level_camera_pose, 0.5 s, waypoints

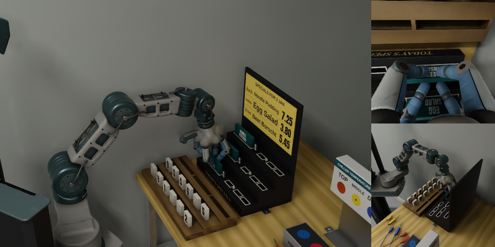R 103 1025 1570, 19 97 17, 33 -23 92, 26, tips 0 -23 156, 22 0 156, 0 22 155, -22 0 155. Base. Camera 1101, 0 49 87, 100 0 0
R526756642519597517533477592026t500500500i500500500m500500500r500500500 B500500500

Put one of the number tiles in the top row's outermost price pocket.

R515747637518597517533478592033t500497501i503500501m500504502r495500502
